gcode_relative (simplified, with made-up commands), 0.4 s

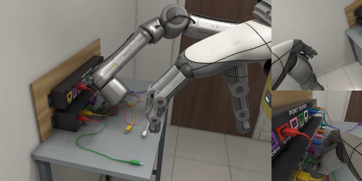R 760 -163 52, 56 -14 -82, -19 -98 4, 0, tips 17 39 134, 20 60 136, 7 48 68, -11 47 60. L 462 403 396, 0 0 -100, -100 0 0, 104, tips 9 10 133, 25 -112 135, 6 -113 135, -11 -113 131. Base. Camera 535 696 585, 6 -89 -46, -100 -9 4

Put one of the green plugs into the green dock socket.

T1 G91 G1 X11.5 Y-0.5 Z-1.0
T1 M100 (thumb) 0.2 0.9 -0.7
T1 M100 (index) -0.5 0.2 -0.1
T2 G91 G1 X-0.4 Y0.2 Z0.1
